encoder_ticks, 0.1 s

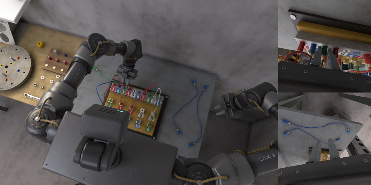R joints 98 62 -122 109 -59 12 21, 412 -380 198, -13 28 -95, -91 -42 0, 21. L joints 79 3 -130 62 -70 40 -36, 431 155 86, -60 4 -80, -6 -100 0, 17. Torso joints 895. Base. Camera 83 -101 1238, 27 13 -95, 31 -95 -4
3164,2752,660,3293,1378,2185,2287,21,2952,2081,567,2752,1250,2500,1634,17,895,0,0,2048

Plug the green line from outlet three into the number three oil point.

3164,2752,660,3293,1378,2185,2287,21,2956,2080,566,2750,1248,2505,1631,28,895,0,0,2048
